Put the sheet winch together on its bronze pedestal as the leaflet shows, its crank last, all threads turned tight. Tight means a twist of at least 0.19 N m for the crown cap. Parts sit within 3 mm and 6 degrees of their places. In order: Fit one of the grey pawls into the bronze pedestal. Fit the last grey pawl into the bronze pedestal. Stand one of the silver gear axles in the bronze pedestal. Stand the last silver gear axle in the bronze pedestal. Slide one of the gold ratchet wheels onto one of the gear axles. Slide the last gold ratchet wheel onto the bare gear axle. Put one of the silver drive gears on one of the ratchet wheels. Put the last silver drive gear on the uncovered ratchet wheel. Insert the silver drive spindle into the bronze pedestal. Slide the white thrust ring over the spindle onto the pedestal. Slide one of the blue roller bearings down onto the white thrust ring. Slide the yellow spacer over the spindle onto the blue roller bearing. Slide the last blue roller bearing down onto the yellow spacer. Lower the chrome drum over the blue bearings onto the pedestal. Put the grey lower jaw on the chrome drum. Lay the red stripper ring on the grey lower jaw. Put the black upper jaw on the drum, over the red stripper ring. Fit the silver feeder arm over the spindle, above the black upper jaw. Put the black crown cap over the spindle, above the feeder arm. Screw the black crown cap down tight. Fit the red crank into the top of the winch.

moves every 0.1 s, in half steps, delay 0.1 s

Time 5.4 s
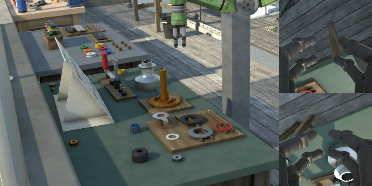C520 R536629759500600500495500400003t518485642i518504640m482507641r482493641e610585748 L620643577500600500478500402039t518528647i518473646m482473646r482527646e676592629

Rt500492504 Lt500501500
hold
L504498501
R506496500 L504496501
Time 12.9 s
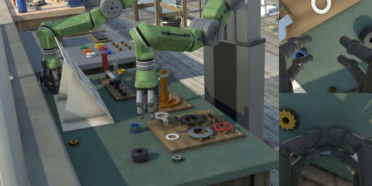C520 R389665750500600500580500439004t518489645i518509643m482516646r482484646e463580759 L497642601500600500479500402043t518529647i518471647m482471647r482529647e552592654

Rt500494503i500508504m500499501r500500501
Ri500510504
Rt500495502
hold
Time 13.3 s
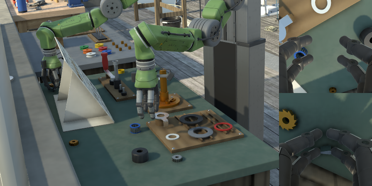C520 R389665750500600500580500439012t518485647i518513646m482517647r482483647e463580759 L497642601500600500479500402043t518529647i518471647m482471647r482529647e552592654

Rr500503499
Rm500497499
hold
R504496501r500503499
R504488501m500497499r500504499
R503476503500502500500m500496499
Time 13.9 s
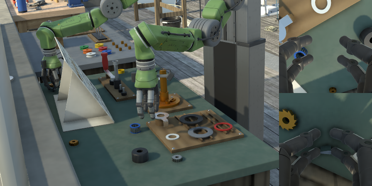C520 R389665750500600500580500439014t518485647i518515646m482517647r482483647e463580759 L497642601500600500479500402043t518529647i518471647m482471647r482529647e552592654

R504456513500504500500
R506438525500506500500m500496498
R507418542500508500500r500504498
R507408553500510500500m500496498r500505498
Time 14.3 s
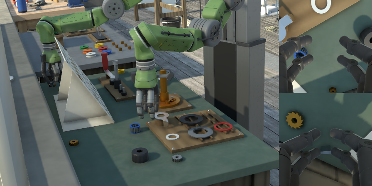C520 R389655753500600500578500437014t518485647i518515646m482516647r482483647e467581762 L497643601500600500479500402043t518529647i518471647m482471647r482529647e552592654

R505412553500510500500m500495498
R505426547499508498500
R505448534501506497500
R505468522502504499500
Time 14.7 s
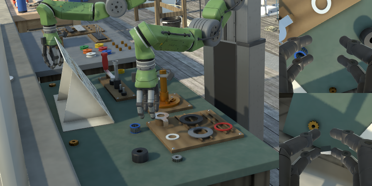C520 R390638764499600499573500432014t518485647i518515646m482516646r482484647e468578766 L497642601500600500479500402043t518529647i518471647m482471647r482529647e552592654

R504486511r500505498
R503494503m500494499r500506498
hold
hold
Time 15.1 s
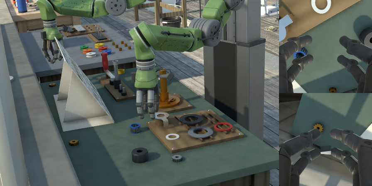C520 R390636766499600500572501431014t518485647i518515646m482516647r482484647e468578766 L497642601500600500479500402043t518529647i518471647m482471647r482529647e552592654

hold
B496501500
Rm500493498 B485505500
B470510500
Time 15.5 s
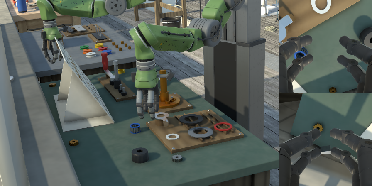C520 R391636766500600500573500431014t518485647i518515646m482516647r482484647e470578767 L497643601500600500479500402043t518529647i518471647m482471647r482529647e554592655

Rr500507498 B456514500
Rm500493497 B447516500
B445517500
B449516500
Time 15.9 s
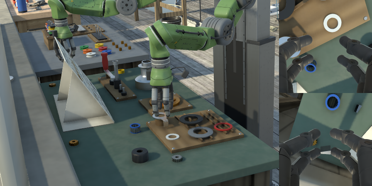C520 R410635773499600500572501431014t518485647i518515646m482516647r482484647e491578775 L516642608500600500479500402043t518529647i518471647m482471647r482529647e575592663

L495502497 B460513500
Rr500508498 B474508500
hold
hold
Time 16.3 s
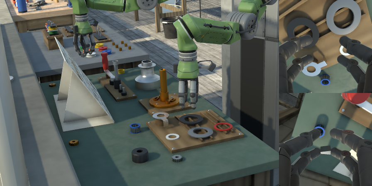C520 R426635779499600500572501431014t518485647i518515646m482516647r482484647e502578779 L533642614499600500479500402043t518529647i518471647m482471647r482529647e586592667

hold
Rm500492497
Rr500508497
hold
